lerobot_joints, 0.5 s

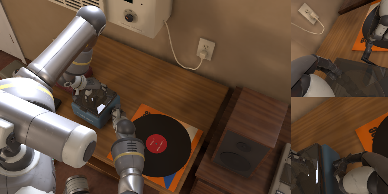R joints 58 -11 -90 68 -119 37 -94, 374 346 110, -62 66 -42, 75 33 -58, 0, tips 27 65 79, 24 90 103, 4 34 53, -8 31 49, -18 31 46. L joints -60 145 -33 124 -41 -65 -173, 341 440 122, 2 1 -100, -99 -17 -2, 70, tips 13 2 105, 20 -81 105, 5 -80 105, -8 -34 55, -18 -33 50. Torso joints 241. Camera 290 -383 1277, 18 54 -82, 96 -29 2
{"right_j1.pos": 57.6, "right_j2.pos": -10.6, "right_j3.pos": -89.7, "right_j4.pos": 67.6, "right_j5.pos": -118.6, "right_j6.pos": 37.0, "right_j7.pos": -93.5, "right_grip.pos": 0, "right_thumb_x.pos": 27.5, "right_thumb_y.pos": 65.2, "right_thumb_z.pos": 79.3, "right_index_x.pos": 24.2, "right_index_y.pos": 89.7, "right_index_z.pos": 103.0, "right_middle_x.pos": 4.2, "right_middle_y.pos": 33.6, "right_middle_z.pos": 53.4, "right_ring_x.pos": -8.1, "right_ring_y.pos": 31.2, "right_ring_z.pos": 49.0, "right_little_x.pos": -18.4, "right_little_y.pos": 31.5, "right_little_z.pos": 46.1, "left_j1.pos": -60.0, "left_j2.pos": 144.5, "left_j3.pos": -33.1, "left_j4.pos": 124.1, "left_j5.pos": -41.4, "left_j6.pos": -64.9, "left_j7.pos": -172.6, "left_grip.pos": 87, "left_thumb_x.pos": 12.6, "left_thumb_y.pos": 1.7, "left_thumb_z.pos": 104.5, "left_index_x.pos": 19.8, "left_index_y.pos": -80.9, "left_index_z.pos": 105.1, "left_middle_x.pos": 5.4, "left_middle_y.pos": -80.4, "left_middle_z.pos": 105.4, "left_ring_x.pos": -8.3, "left_ring_y.pos": -34.0, "left_ring_z.pos": 55.3, "left_little_x.pos": -18.0, "left_little_y.pos": -33.1, "left_little_z.pos": 49.7, "t1.pos": 241.3}

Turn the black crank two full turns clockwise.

{"right_j1.pos": 57.8, "right_j2.pos": -13.9, "right_j3.pos": -89.2, "right_j4.pos": 60.3, "right_j5.pos": -113.8, "right_j6.pos": 35.7, "right_j7.pos": -99.7, "right_grip.pos": 0, "right_thumb_x.pos": 27.5, "right_thumb_y.pos": 65.2, "right_thumb_z.pos": 79.2, "right_index_x.pos": 23.9, "right_index_y.pos": 92.5, "right_index_z.pos": 102.1, "right_middle_x.pos": 4.3, "right_middle_y.pos": 33.6, "right_middle_z.pos": 54.2, "right_ring_x.pos": -8.1, "right_ring_y.pos": 31.2, "right_ring_z.pos": 49.0, "right_little_x.pos": -18.2, "right_little_y.pos": 31.5, "right_little_z.pos": 46.0, "left_j1.pos": -61.1, "left_j2.pos": 144.2, "left_j3.pos": -32.1, "left_j4.pos": 122.8, "left_j5.pos": -41.5, "left_j6.pos": -63.8, "left_j7.pos": -172.1, "left_grip.pos": 89, "left_thumb_x.pos": 12.7, "left_thumb_y.pos": 1.9, "left_thumb_z.pos": 104.3, "left_index_x.pos": 19.8, "left_index_y.pos": -81.0, "left_index_z.pos": 105.1, "left_middle_x.pos": 5.4, "left_middle_y.pos": -85.3, "left_middle_z.pos": 106.3, "left_ring_x.pos": -8.4, "left_ring_y.pos": -34.0, "left_ring_z.pos": 54.9, "left_little_x.pos": -17.5, "left_little_y.pos": -33.1, "left_little_z.pos": 49.0, "t1.pos": 240.5}
